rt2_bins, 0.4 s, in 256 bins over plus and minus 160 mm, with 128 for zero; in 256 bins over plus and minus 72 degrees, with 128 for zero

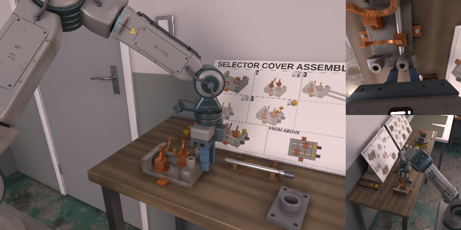R 483 -256 33, 0 0 -100, 100 -3 0, 27. Base. Camera -18 -437 373, 82 46 -35, 47 -88 -5

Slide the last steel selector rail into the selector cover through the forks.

0 128 126 133 128 128 128 192 128 128 128
